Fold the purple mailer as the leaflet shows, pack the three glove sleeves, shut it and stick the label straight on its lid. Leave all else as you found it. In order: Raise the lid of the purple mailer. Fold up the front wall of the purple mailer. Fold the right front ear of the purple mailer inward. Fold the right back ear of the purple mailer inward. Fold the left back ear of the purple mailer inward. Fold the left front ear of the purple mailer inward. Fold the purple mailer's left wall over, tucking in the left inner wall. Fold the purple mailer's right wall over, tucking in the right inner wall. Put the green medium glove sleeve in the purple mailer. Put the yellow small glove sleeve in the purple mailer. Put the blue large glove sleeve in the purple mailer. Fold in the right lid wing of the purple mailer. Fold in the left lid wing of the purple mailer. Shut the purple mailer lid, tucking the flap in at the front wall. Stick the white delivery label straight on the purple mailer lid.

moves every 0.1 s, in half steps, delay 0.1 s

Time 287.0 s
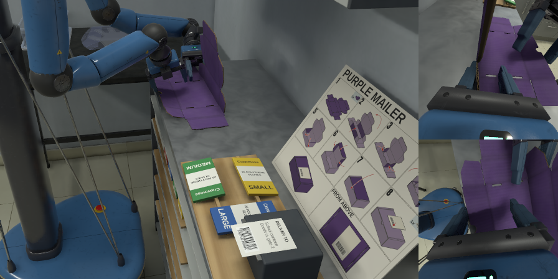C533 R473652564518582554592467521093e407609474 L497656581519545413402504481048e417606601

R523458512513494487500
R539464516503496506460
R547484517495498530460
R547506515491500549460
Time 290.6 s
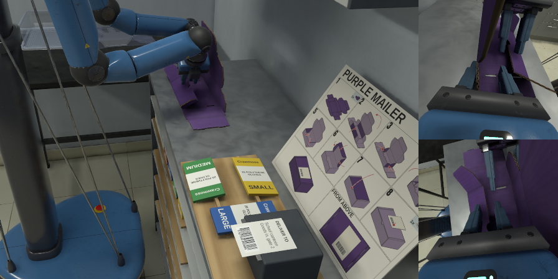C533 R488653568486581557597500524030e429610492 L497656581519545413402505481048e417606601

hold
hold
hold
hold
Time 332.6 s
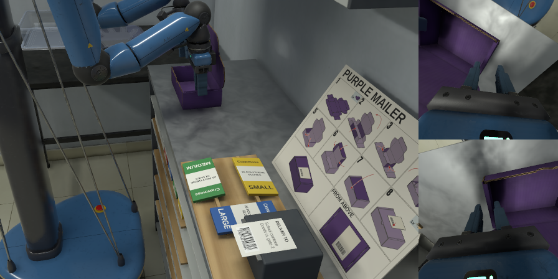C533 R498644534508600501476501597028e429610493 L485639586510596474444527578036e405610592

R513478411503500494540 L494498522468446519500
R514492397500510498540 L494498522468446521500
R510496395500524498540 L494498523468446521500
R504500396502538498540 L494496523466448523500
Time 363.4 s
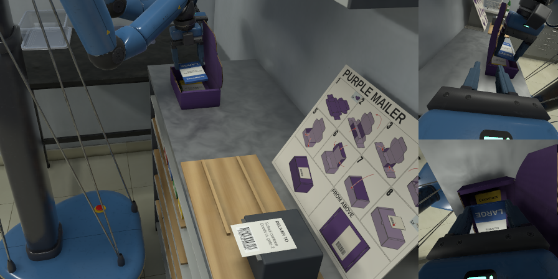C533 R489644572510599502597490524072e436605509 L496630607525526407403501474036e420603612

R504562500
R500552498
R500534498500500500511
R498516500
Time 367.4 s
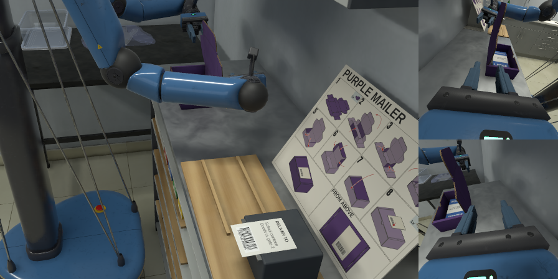C533 R528628530500524597599488503054e449605481 L497630603526526407403505475036e419604610

R486498545 L505498430503502486500
R491498527 L511498427
L515498427500500496500
L519500428
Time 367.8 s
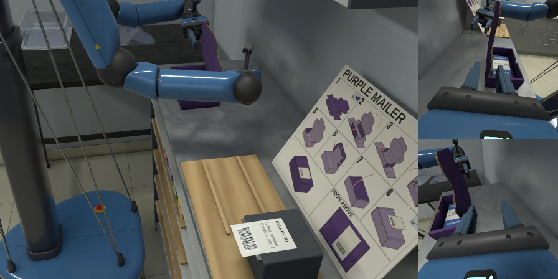C533 R527628536500524597599488503054e447606483 L499630588526526407404512476036e415607603

L517500431
L513500445
L510500461
L504500480
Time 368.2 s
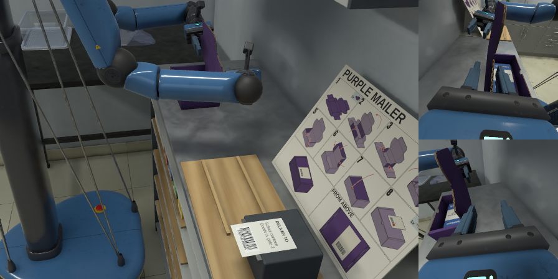C533 R527628536500524597599488503054e447606483 L503630575526526407404512476036e414608599

hold
hold
L500500500500500500464
hold
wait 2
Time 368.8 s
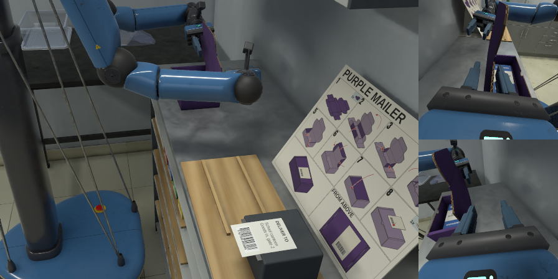C533 R527628536500524597599488503054e447606483 L503630574526526407404512476036e413608599

hold
hold
hold
hold
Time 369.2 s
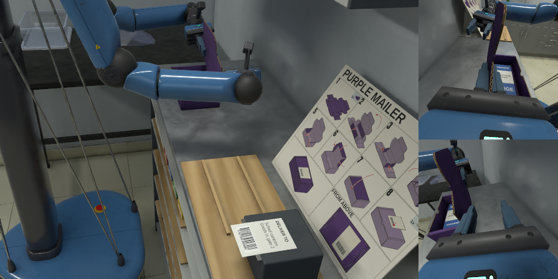C533 R527628536500524597599488503054e447606483 L503630574526526407404512476007e414608599

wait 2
R482502498500490500500
R464504496498480498500
R452506497496472498500
R443506502496466500500
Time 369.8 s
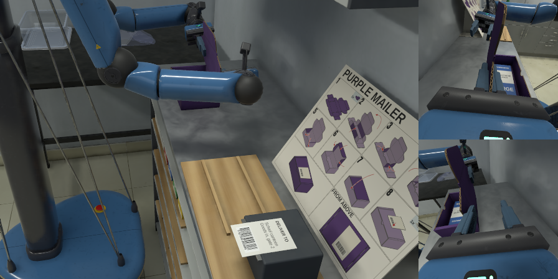C533 R520629535488525596598487516054e448605483 L503630574526526407404512476007e414608599

R446506515496472500500
R455506530498482500500
R465506545
R477504554500498500500
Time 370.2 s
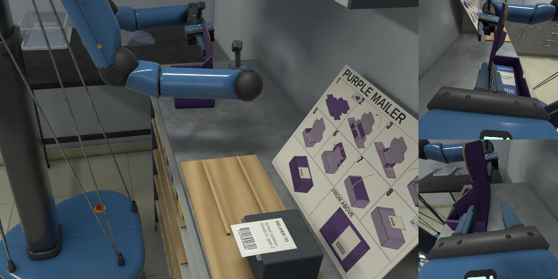C533 R511630540474527593594487531054e447606485 L502630575525525406403512478007e414607599

R485502553
R490502545
R493500525 L500500496
hold
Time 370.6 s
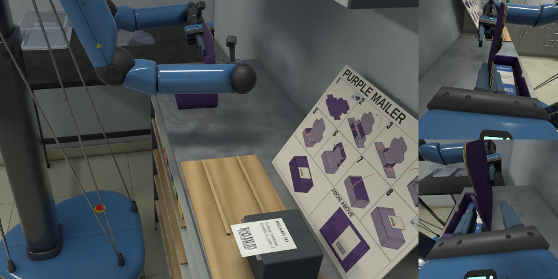C533 R508630549473527592594487531054e445606487 L503630575526526407404512476007e414608599

hold
R502500500500500500460
R502500502500500500460
R500500502500500500460
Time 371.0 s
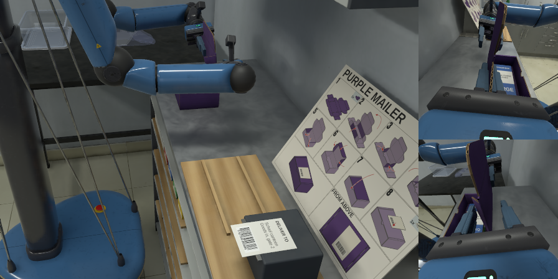C533 R508630549473527593594487531047e445606488 L503630575526526407404512476007e413608599

R500498500500500500460
R500498500500500500467
hold
hold
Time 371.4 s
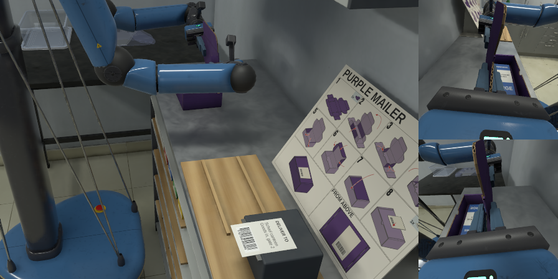C533 R508630549473527592594487531011e445606488 L503630574526526407404512476007e413608599

hold
hold
hold
L500498500500500500523
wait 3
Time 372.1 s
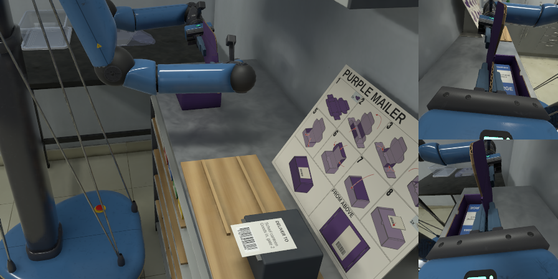C533 R508630549473527593594487531008e445606488 L503630574526526407404512476009e414608599

hold
hold
L497500510500500500524
L493500529
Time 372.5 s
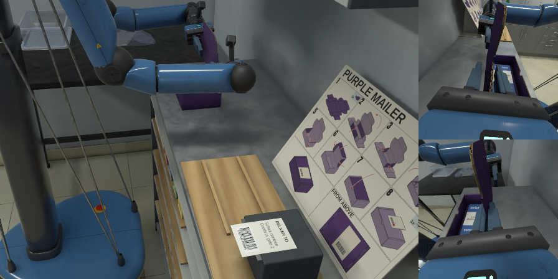C533 R508630549473527593594487531008e445606488 L503630575526526407404512476036e414608599

L487500553
L480500576
L485498591500496500500
L497496590498492500500
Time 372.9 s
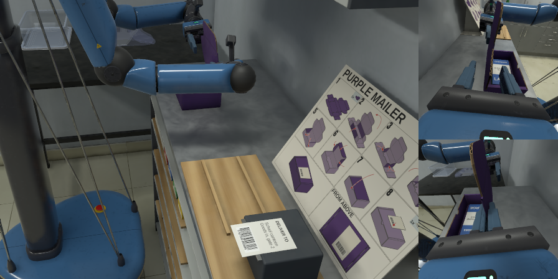C533 R508630549473527593594487531008e445606488 L500630586526526407404512476054e414607602

L525494573498484500500
L560492544496472500500
L564492502498474500500
L536496457
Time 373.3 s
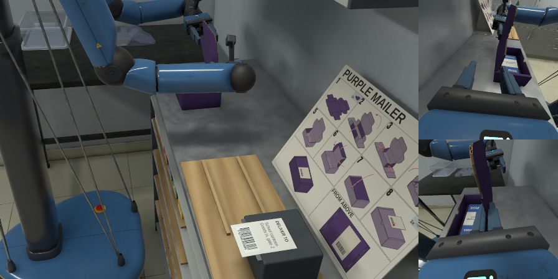C533 R508630549473527592594487531008e445606488 L505629601538524411408512463054e418605608

L498502441502508500500
L463504452502526500500
L449504463504532500500
L456506459504530500500
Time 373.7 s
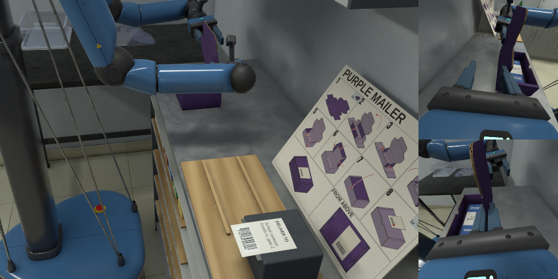C533 R508630549473527592594487531008e445606488 L506629592535525410406512467053e418606605

L471506449502522500500
R504500502500506500500 L490504441
L504502440
L507500446
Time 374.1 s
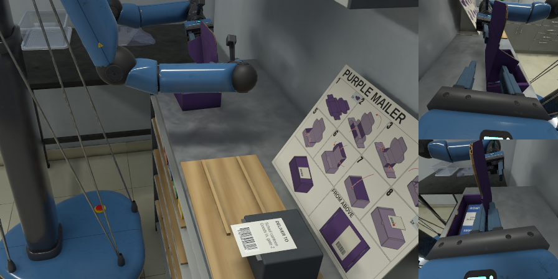C533 R508630549471527592594487533008e445606488 L501630581520527406402512482053e417606601

L508500463500500500460
L504500482500500500460
L502500496500500500460
L502498500500500500460
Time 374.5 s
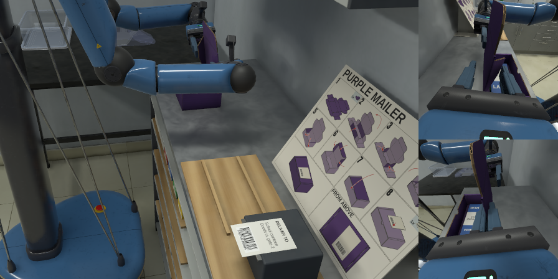C533 R509630549474527593594487530008e445606488 L502630574520527406402512483043e417607600

L500498500500498500464
hold
hold
hold
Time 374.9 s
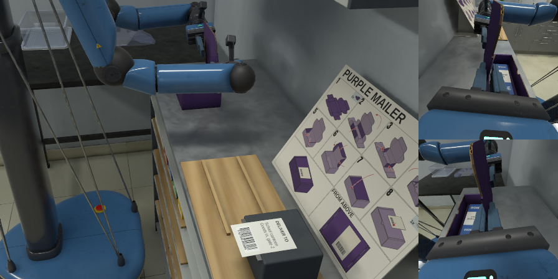C533 R508630549473527593594487531008e445606488 L502630574520527406402512482008e416607600

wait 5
L500500502
hold
hold
L500500502500500500540
L500500502500500500540
L500500502500500500540
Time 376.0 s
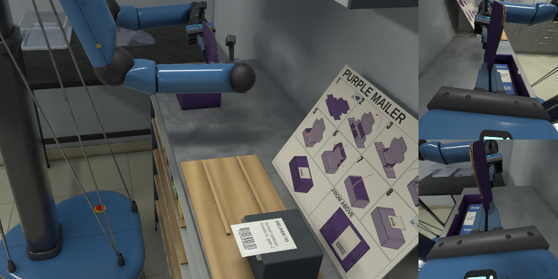C533 R508630549473527593594487531008e445606488 L502630574520527406402512482007e416607600

L500500502500500500540
L500498502500500500540
L500498500500500500540
L500500500500500500534
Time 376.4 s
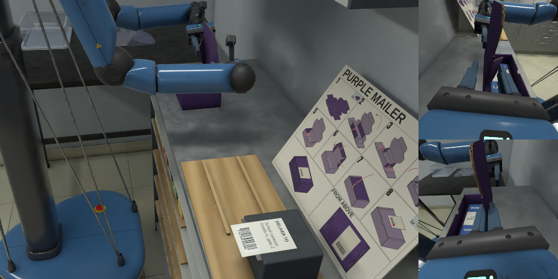C533 R508630549473527593594487531008e445606488 L502630574520527406402512482047e416607600

hold
hold
hold
hold
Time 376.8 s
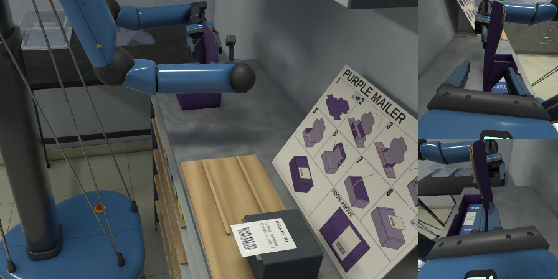C533 R508630549473527593594487531008e445606488 L502630574520527406402512483078e417607600

hold
L491500505498496500500
L478500516498490500500
L470500539498490500500
L469498569500494502500
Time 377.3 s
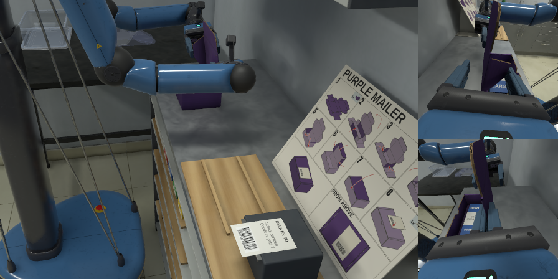C533 R508630549473527593594487531008e445606488 L499630577524526407403512478078e412608599

L487482575495496514460
L517452552487498535460
L539430528483500551460
L547422515482500557500
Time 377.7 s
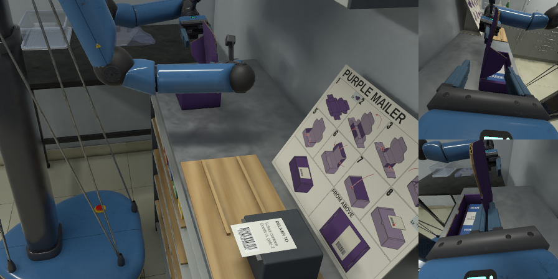C533 R508630549473527593594487531008e445606488 L499623590523524406403493475072e419605606

L545428494483500553470
L539440468486500543500
L532460443489498527500
L526482422495498512500
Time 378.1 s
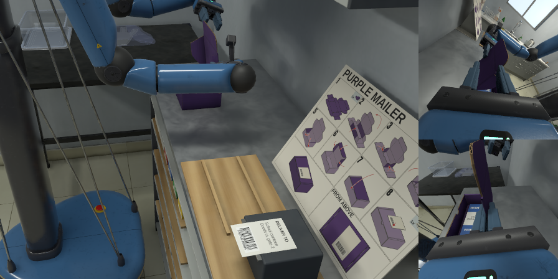C533 R508630549473527593594487531008e445606488 L508609587515519403412457478038e428601607

L518496421
L512500437
L506500462
L501500486
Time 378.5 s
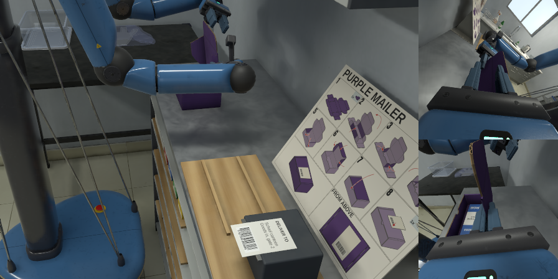C533 R508630549473527593594487531008e445606488 L512608572515519403414454478034e428602602

L500500498
hold
hold
L484500494500500498500
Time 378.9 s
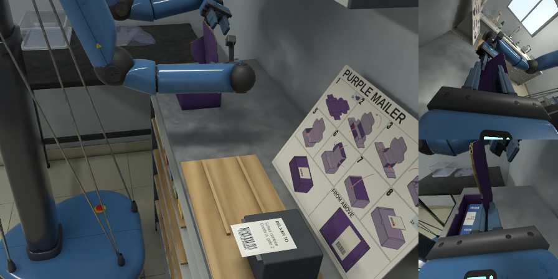C533 R508630549473527593594487531008e445606488 L512608571515518403414454478034e428602602

L469504489500500496500
L459510486
L459516488
R502498500 L465530490
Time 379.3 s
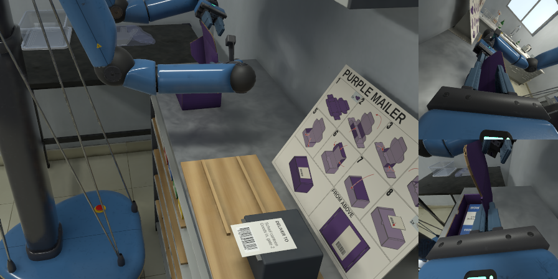C533 R508630549472527592594486532008e445606488 L506609569516518403413456478034e420605600

L475542493
L490548497
L502546500
L504532500
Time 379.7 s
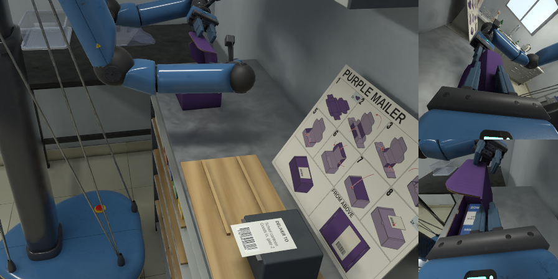C533 R508630549473527592594487532008e445606488 L502616567515517403413456478035e418606599

hold
hold
hold
R500498500500502500540
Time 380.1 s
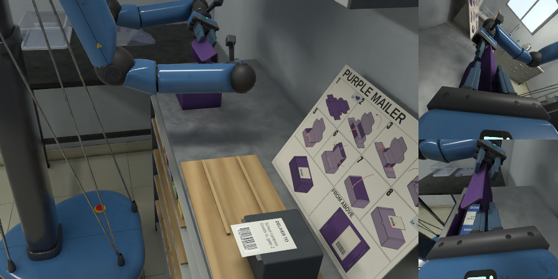C533 R508630549473527592594487532008e445606488 L502619568515517403413455479035e418606599

R502498500500502500540
R502498500500502502540
R502500500500502502540
R500502500500500500540
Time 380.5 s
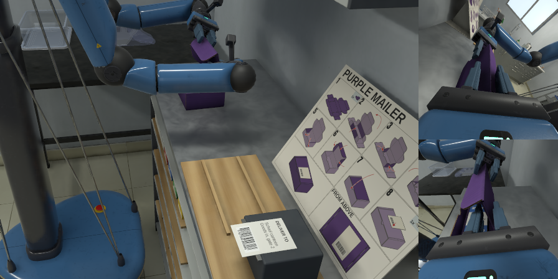C533 R508630549473527593594487531032e445606488 L502619567515518403413456478035e418606599

R498500500500500500540 L502502502502500500500
R500500500500500500532
hold
hold
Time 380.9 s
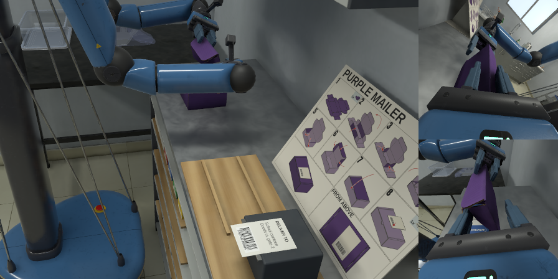C533 R508630549473527593594487531080e445606488 L502619567515518403413455479035e418606599

hold
R498500498500502500500
R494502481500508500500
R492504459502512498500
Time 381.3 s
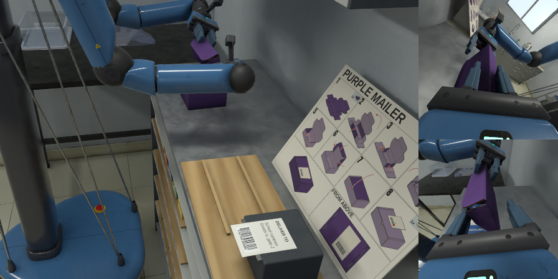C533 R508630547476527593595487529080e443607487 L502619568515518403413455479035e418606599

R497504431504510500500
R500506414507504507500 L502502500502500500497
R479520430520498522500 L502504500502500500509
R458534460529496531500
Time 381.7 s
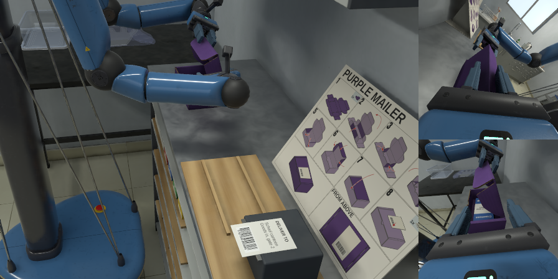C533 R506633532478518596597492524080e440608483 L502619568515518403413456478035e418606599

R462540496522498524500
R478534520
R490520519
hold
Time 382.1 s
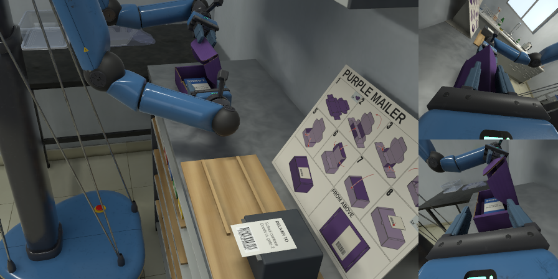C533 R500639533476506597597500524080e440608483 L502619568515518403413456478034e418606599

R502500500500500500500 L502502500
hold
hold
hold
R509504509500498500500
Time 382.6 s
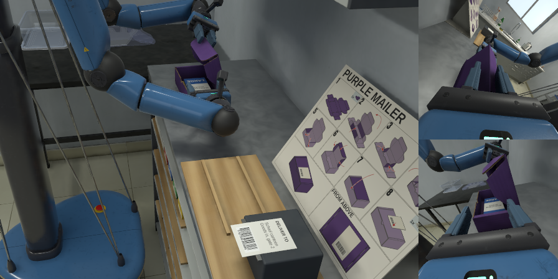C533 R500639533476506597597500524080e440608483 L502619568515518403413455479034e418606599

R518508518
R520514520500498500500
R517518516500498500500
R509518507
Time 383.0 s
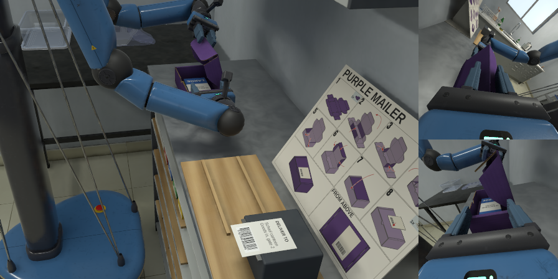C533 R504642537474505596597500526080e446606484 L502619568515518403413455479034e418606599

R502522502
R498524502496500500500
hold
hold
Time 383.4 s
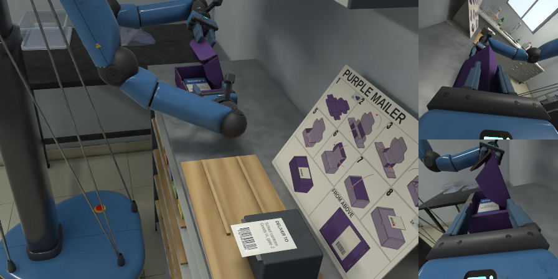C533 R504642537474503596597500526080e449605484 L501619567515519403413456478035e418606599

L502506500503498490500
L496512502506498477500
L490516501509498467500
L486520501512496459500
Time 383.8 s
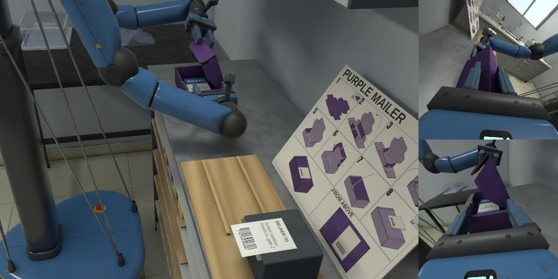C533 R504642537474502596597500526080e449605484 L500620567518519403409467477035e416607598

L480524500512496455500
L474528499512498455500
L474532497515500453500
L474536495515500453500
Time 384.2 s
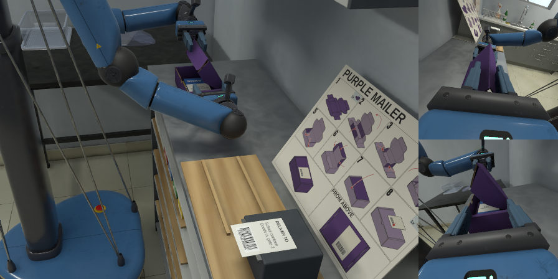C533 R504642537474502596597500526080e449605484 L494624566526520406404501473035e406609595

L478538496514500455500
L482540496514498455500
L486542499514498455500
L488542499512500455500
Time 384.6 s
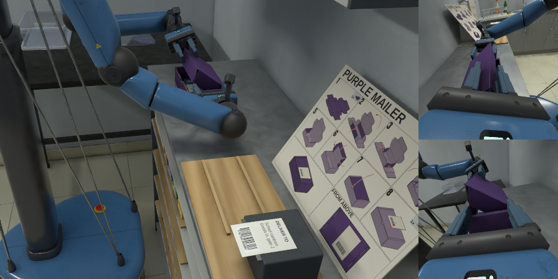C533 R504642537474502597597500526080e449605484 L487632564534519408412540476035e394611591

L494536501512500463500
L498528502509498473500
L502516502506498484500
hold
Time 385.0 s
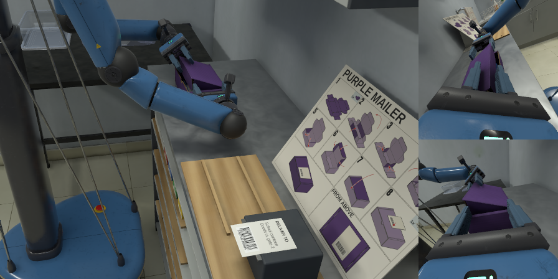C533 R504642537474502597597500526080e449605484 L485638564538516409422559478035e391611590

hold
L506504503499500510511
R498520502492500499460 L504504502496498524500
R498508500492498497460 L500502500490498537500
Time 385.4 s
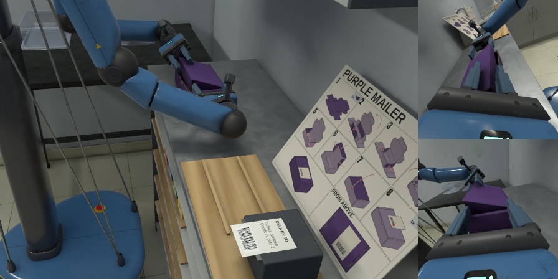C533 R504642537474503597597500526080e449605484 L485638564537517409418553477035e391611589

R501496490492500495460 L496502498487498549500
R508484465489506485500 L496504498487500555500
R512476437490512475469 L494508497487500555500
R514474415489518467500 L494512497487500549500
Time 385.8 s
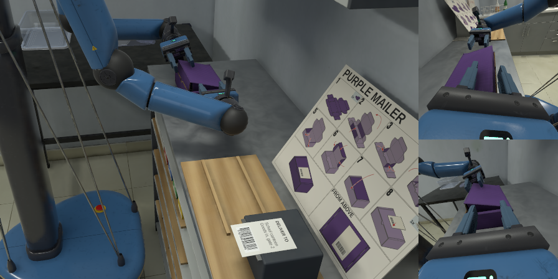C533 R506639529479512597597491522037e443607482 L484639563530520407405516473046e393611590

R520474401488522463500 L496516498488500541500
R524474398486522460500 L500520498491500531500
R526474398486522460500 L502522500496500522500
R524474396486522460500 L502514500499500512500
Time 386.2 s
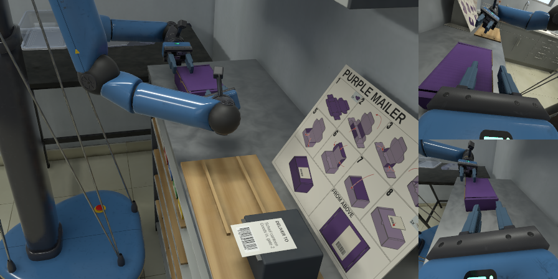C533 R511633507501525597593464508035e436608478 L484642563525520405404491473045e397610592

R522476396484522460500
R523480394484522460500
R521484392486522462500 L500504500
R519488391485522464500 L502488500
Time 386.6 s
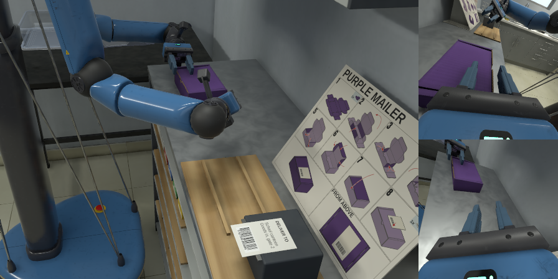C533 R515629484526532591579439499035e434608474 L484642563525520405404489473046e397610592

R517490389483522466500 L506470505502500502470
R513494389483524468500 L520462522510500501500
R509500388485524468500 L538468542520500500500
R507504386485522470500 L556480560530502501500
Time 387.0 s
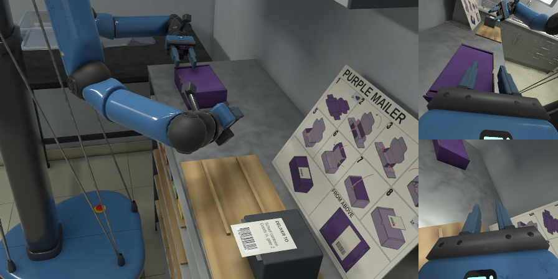C533 R518627459549533581561421495035e434608469 L488636568525528407405490472046e400610593

R507506386485522472500 L569492573536502502500
R507508386485524472500 L577496580540502500500
R505508388483524472500 L576496582540502500500
R503506386482524474500 L573496580538502502500
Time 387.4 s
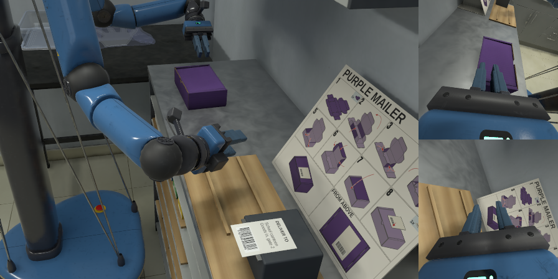C533 R520629434568529567542409496035e434606461 L504634585523553418404498472016e417606601

R503506386484522474500 L567496575536500502500
R503504388485522472500 L554496560530500501500
R502504394484522474500 L538496542520500500500
R501504414488518481500 L518498520512500499500
